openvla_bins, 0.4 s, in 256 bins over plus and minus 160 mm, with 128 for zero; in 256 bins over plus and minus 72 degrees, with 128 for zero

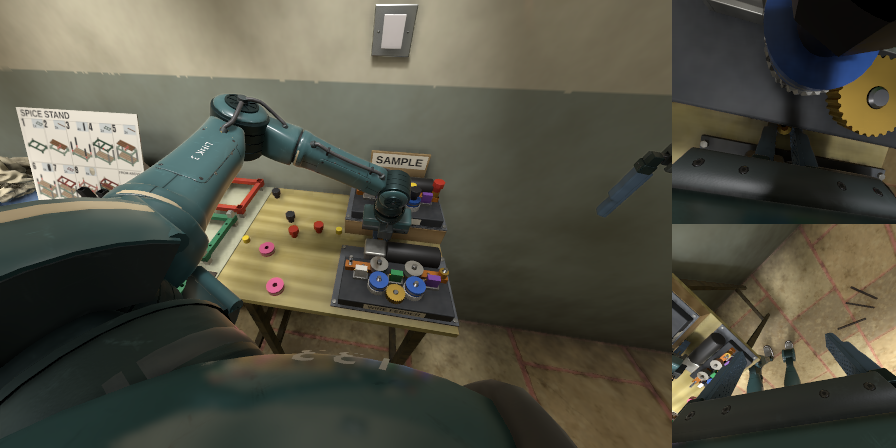R 458 -1 313, 0 72 69, 81 40 -42, 110. L 125 37 627, 4 51 86, 99 11 -11, 19. Base. Camera 479, 0 -72 -69

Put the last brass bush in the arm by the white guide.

128 128 128 128 128 128 255 127 120 120 128 128 128 35 128 128 128
